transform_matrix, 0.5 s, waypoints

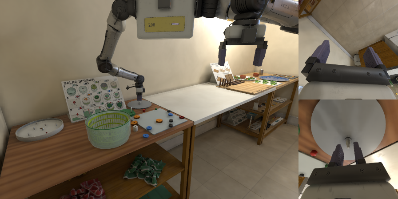R -281 -239 61, 0 0 -100, -97 -23 0, 30. L 445 270 445, 0 0 -100, 0 100 0, 94. Base. Camera 1000 82 498, -93 -17 -32, -18 98 -1
right matrix: 0.234 -0.972 0.003 -0.281 -0.972 -0.234 -0.004 -0.239 0.005 -0.002 -1.000 0.061; gripper: 0.030
left matrix: -1.000 0.000 0.000 0.445 0.000 1.000 0.000 0.270 0.000 0.000 -1.000 0.445; gripper: 0.094
base: 0.000 0.000 0.000

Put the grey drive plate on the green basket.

right matrix: 0.257 -0.966 0.004 -0.280 -0.966 -0.257 -0.004 -0.241 0.005 -0.003 -1.000 0.030
